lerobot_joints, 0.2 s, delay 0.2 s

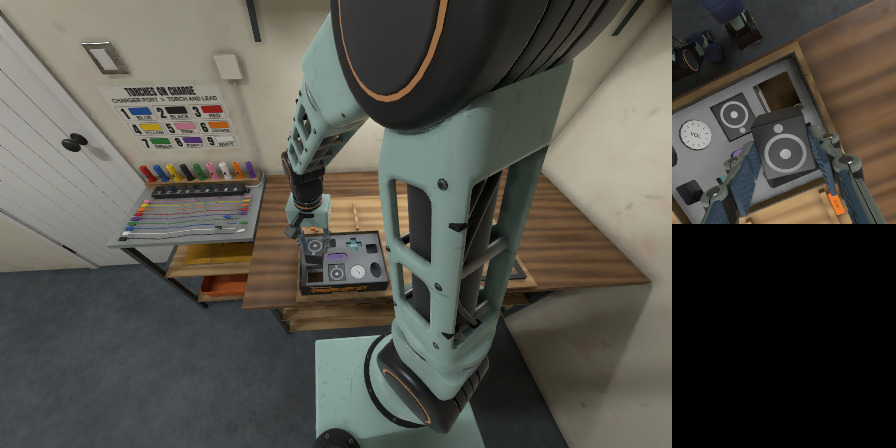R joints -37 14 -10 127 4 39 34, 357 167 180, 0 0 -100, 18 98 0, 51. Torso joints 393. Base. Camera -4 130 724, 62 -4 -78, -7 -100 0
{"j1.pos": -36.7, "j2.pos": 13.8, "j3.pos": -10.5, "j4.pos": 127.2, "j5.pos": 3.7, "j6.pos": 39.0, "j7.pos": 33.9, "grip.pos": 37, "t1.pos": 393.5, "forward.pos": 0.0, "left.pos": 0.0, "turn_left.pos": 0.0}

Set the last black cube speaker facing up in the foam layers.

{"j1.pos": -37.6, "j2.pos": 15.1, "j3.pos": -7.3, "j4.pos": 133.0, "j5.pos": 3.4, "j6.pos": 32.1, "j7.pos": 28.2, "grip.pos": 31, "t1.pos": 393.5, "forward.pos": -0.1, "left.pos": 0.0, "turn_left.pos": 0.0}
